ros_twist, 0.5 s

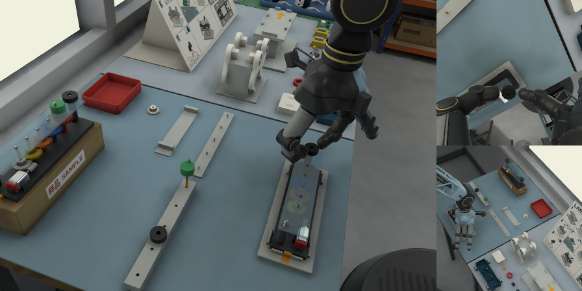R 531 57 67, 0 1 -100, -66 -76 -1, 33, tips 0 -29 158, 30 125 157, 0 27 160, -30 125 157. Camera 595 589 502, 15 -74 -66, -96 -26 8

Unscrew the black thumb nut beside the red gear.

twist: {linear: {x: -0.001, y: 0.000, z: 0.000}, angular: {x: 0.01, y: 0.00, z: -1.06}}
gripper: {position: 0.018}
thumb: {thumb_x: 0.000, thumb_y: 0.012, thumb_z: 0.000}
index: {index_x: 0.000, index_y: 0.000, index_z: 0.000}
middle: {middle_x: 0.000, middle_y: -0.018, middle_z: 0.000}
ring: {ring_x: 0.000, ring_y: 0.000, ring_z: 0.000}
